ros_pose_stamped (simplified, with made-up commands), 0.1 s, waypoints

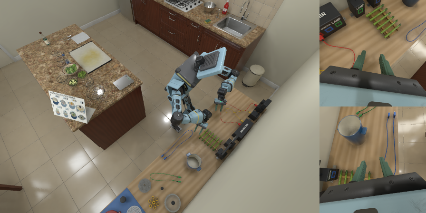R 416 -397 197, 9 -62 -78, -99 -15 1, 40. L 445 -46 192, 33 -48 -81, -83 -55 -1, 40. Base. Camera 545 -1066 1643, -35 38 -85, 75 66 -2
right_pose: {position: {x: 0.4162, y: -0.3975, z: 0.1969}, orientation: {x: 0.717, y: -0.613, z: 0.249, w: 0.218}}
right_gripper: {position: 0.0398}
left_pose: {position: {x: 0.4449, y: -0.0465, z: 0.1917}, orientation: {x: 0.838, y: -0.451, z: 0.273, w: 0.142}}
left_gripper: {position: 0.0398}
base: {forward: 0.0000, left: 0.0000, turn_left: 0.000}

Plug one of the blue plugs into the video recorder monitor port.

right_pose: {position: {x: 0.4157, y: -0.3961, z: 0.1976}, orientation: {x: 0.717, y: -0.612, z: 0.252, w: 0.217}}
left_pose: {position: {x: 0.4449, y: -0.0455, z: 0.1921}, orientation: {x: 0.841, y: -0.446, z: 0.274, w: 0.139}}
base: {forward: -0.0071, left: -0.0387, turn_left: -0.060}
